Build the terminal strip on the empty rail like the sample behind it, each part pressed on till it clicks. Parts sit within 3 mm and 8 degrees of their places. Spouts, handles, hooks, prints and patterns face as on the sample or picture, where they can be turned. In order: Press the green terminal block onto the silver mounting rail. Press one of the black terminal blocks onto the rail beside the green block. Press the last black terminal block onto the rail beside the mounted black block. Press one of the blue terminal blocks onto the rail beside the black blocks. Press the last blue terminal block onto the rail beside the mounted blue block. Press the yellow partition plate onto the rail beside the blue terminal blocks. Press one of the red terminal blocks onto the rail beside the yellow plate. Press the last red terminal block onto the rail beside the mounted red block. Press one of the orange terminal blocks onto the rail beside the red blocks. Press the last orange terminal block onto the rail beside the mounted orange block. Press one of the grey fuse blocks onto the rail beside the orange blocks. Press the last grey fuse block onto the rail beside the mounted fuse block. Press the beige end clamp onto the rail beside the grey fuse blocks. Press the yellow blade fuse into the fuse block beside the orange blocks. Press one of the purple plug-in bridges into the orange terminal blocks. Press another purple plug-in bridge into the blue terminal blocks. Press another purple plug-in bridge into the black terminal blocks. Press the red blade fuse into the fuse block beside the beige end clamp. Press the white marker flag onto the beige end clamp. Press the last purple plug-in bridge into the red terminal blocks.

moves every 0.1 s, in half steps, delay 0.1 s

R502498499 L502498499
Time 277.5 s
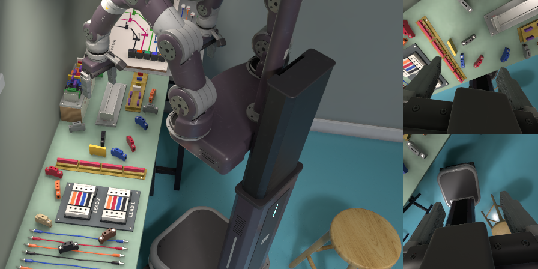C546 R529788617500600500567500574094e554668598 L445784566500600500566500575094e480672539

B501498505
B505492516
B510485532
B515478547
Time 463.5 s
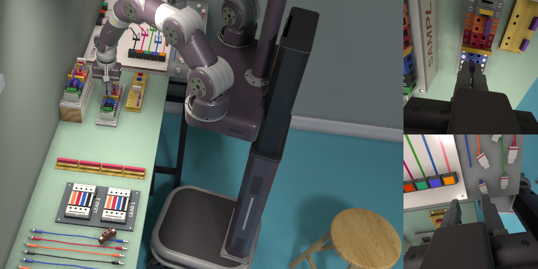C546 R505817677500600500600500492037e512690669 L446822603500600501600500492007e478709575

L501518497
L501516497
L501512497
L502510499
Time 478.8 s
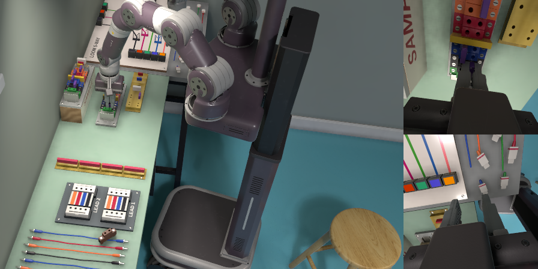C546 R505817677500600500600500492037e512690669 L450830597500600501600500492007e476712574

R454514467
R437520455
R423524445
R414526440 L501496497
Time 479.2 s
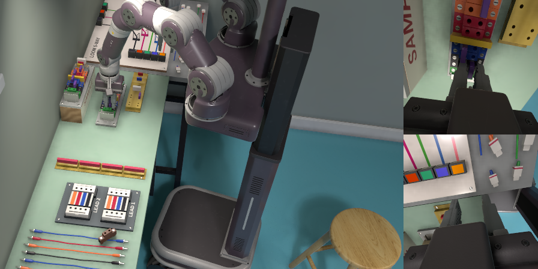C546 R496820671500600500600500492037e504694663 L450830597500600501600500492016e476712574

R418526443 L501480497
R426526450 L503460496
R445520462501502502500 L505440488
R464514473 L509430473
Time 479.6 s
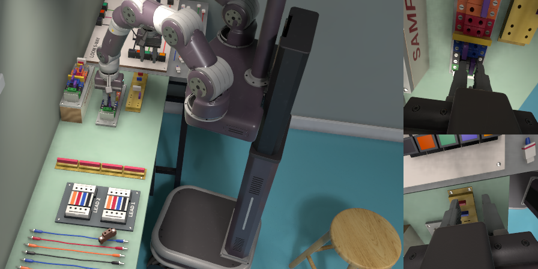C546 R479827660500600500600500492037e492701652 L449826596500600501600500492016e477709573

R482506487 L512438440
L519456408
L520480389
L522496384
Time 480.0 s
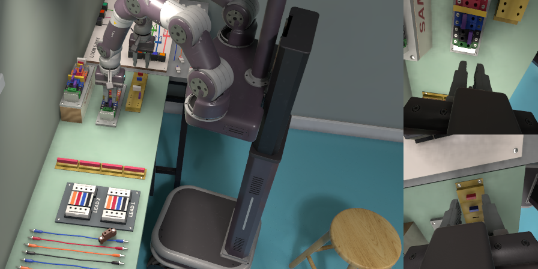C546 R474829657500600500600500491037e489703649 L452814585499600501600501492016e480696564

L521506391
L519512403
L514512426
L511510450
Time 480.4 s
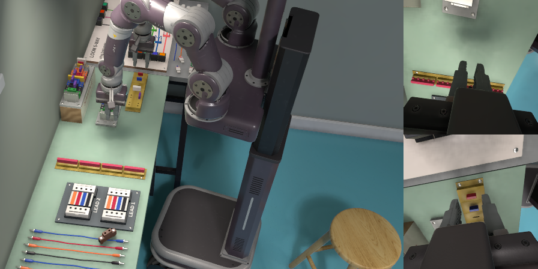C546 R474829657499600500600501492037e489703649 L456815561500600501600500492016e477692550

L507506474
hold
hold
hold
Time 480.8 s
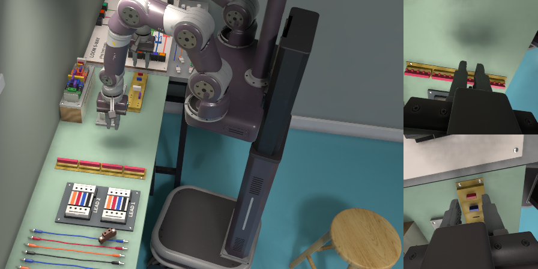C546 R474829657499600500600501492037e489703649 L456817556500600501600500492016e477692548

L501498497
hold
R501504497
R501512497
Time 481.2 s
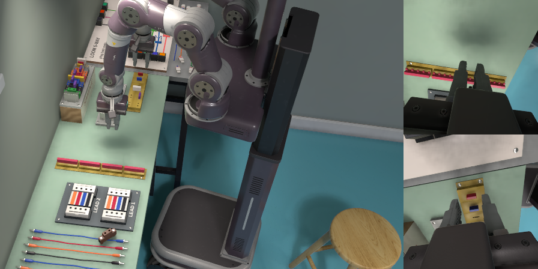C546 R474829657499600500600501492037e489703649 L456816556500600500600500492016e477692548

R500520500500498500500
R500524500
R502528499
R502528499
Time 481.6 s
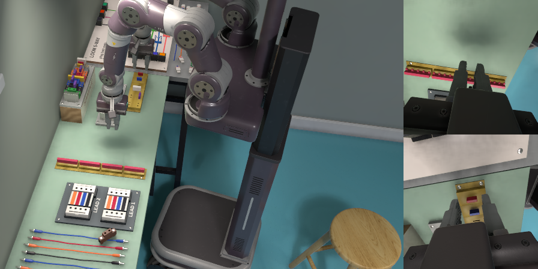C546 R474833656500600500600500492037e488707649 L456816556500600500600500492016e477692548

R502526499
R502520499
R502512499
R502504499
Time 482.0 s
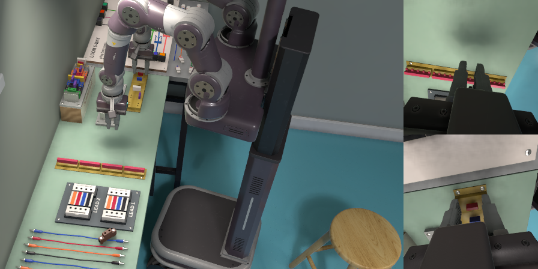C546 R474839656500600500600500492037e486713650 L456816556500600500600500492016e477692548

hold
R502498499500500500479
hold
hold
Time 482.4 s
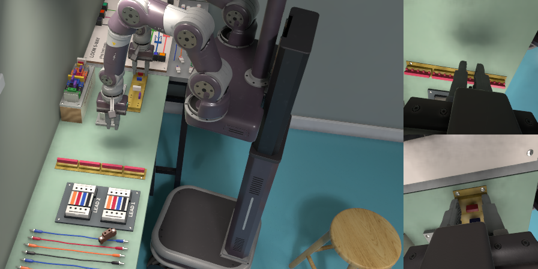C546 R474839656500600500600500492031e486713650 L456816556500600500600500492016e477692548

hold
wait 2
R502482499500500500490
R502464499
R501444497
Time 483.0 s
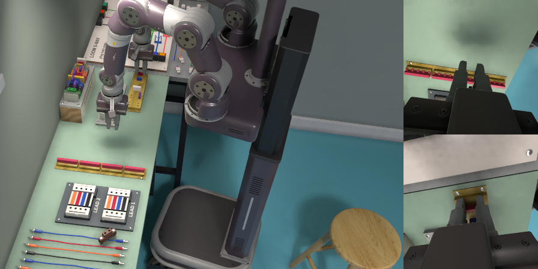C546 R474837656499600500600500492019e487710650 L456817556500600500600500492016e477692548

R496432491
R479426472
R460430451
R442454429
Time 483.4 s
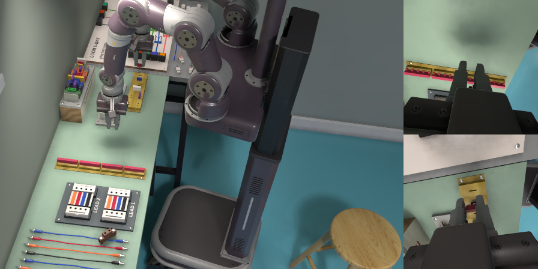C546 R472825654499600500600501492019e489700646 L456816556500600500600500492016e477692548

R430482414
R430502414
R437510424
R453512443
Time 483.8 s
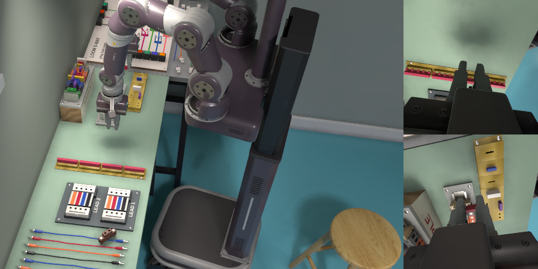C546 R458820638500600501600500492019e486698632 L456817556500600500600500492016e477692548

R470510462
R486506480
hold
R502500499
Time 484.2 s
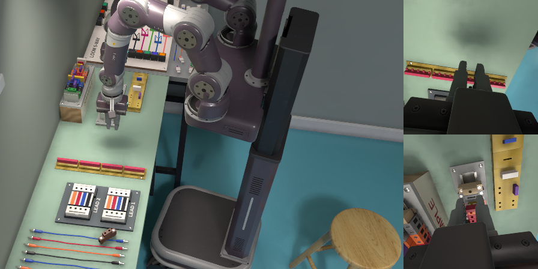C546 R450822629500600500600500492019e483702625 L456816556500600500600500492016e477692548

hold
hold
hold
R503498501
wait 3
R503504501
R502512499
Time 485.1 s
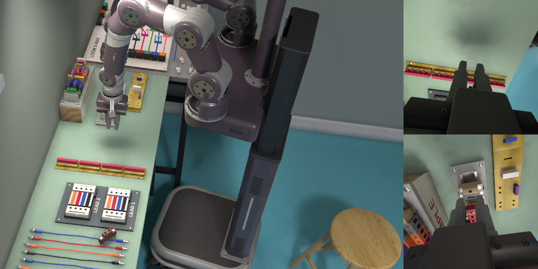C546 R450822629500600500600500492019e483703626 L456816556500600500600500492016e477692548

R502518499
R500518500
R500516500
R503514501
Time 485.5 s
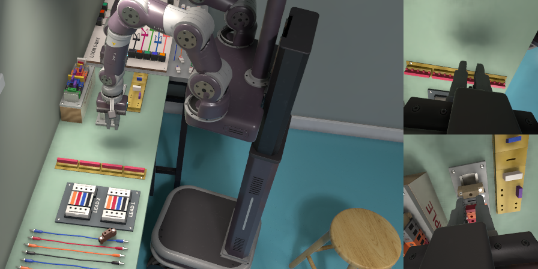C546 R450826629500600500600500492019e482706626 L456817556500600500600500492016e477692548

R503512501
R502510499
hold
hold
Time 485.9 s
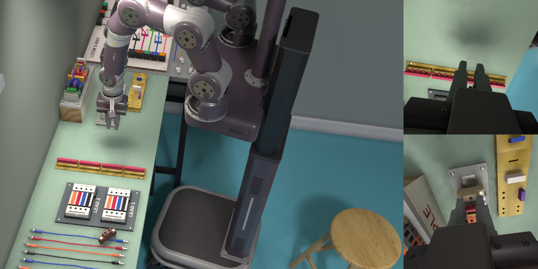C546 R450829629500600500600500492019e481708626 L456816556500600500600500492016e477692548

R503498501
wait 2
R502504499
R502512499
R502516499
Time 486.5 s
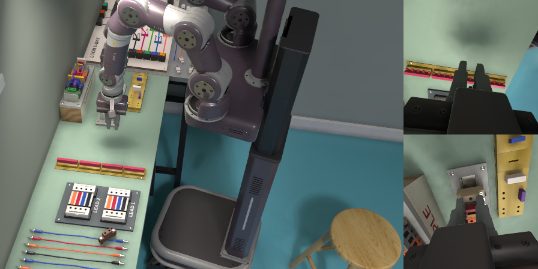C546 R450829629500600500600500492019e481709626 L456816556500600500600500492016e477692548

R500518500
R500524500
R501524502
R501516502
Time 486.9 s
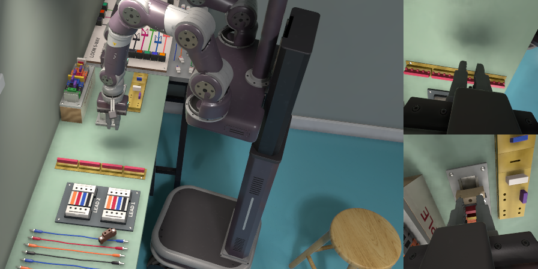C546 R450831629500600500600500492020e480711626 L457816556500600501600500492016e476693548

R501508502
R501498502
R501490502
R503488501
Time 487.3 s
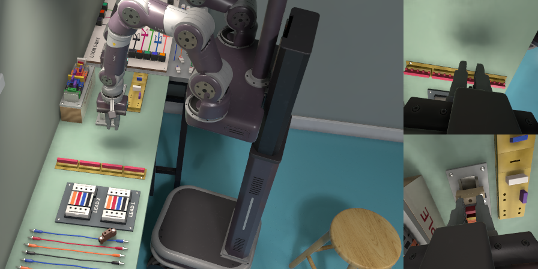C546 R450831629500600500600500492019e481710626 L456817556500600500600500492016e476693548

hold
hold
hold
R504498500
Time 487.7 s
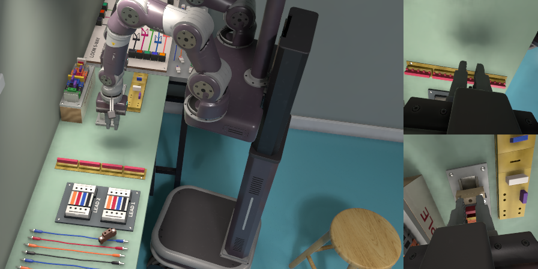C546 R450831629500600500600500492019e481710626 L456816556500600500600500492016e477692548

hold
L503500501
hold
R503498501
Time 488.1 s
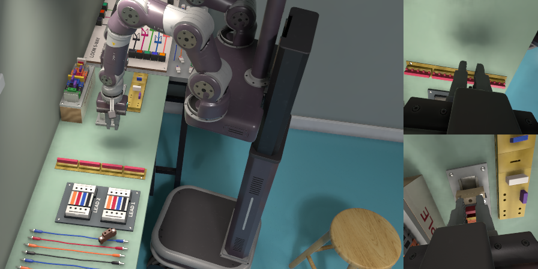C546 R450831629500600500600500492019e481710626 L456817556500600500600500492016e477692548

hold
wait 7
R503498501500500500510
R503498501500500500509
hold
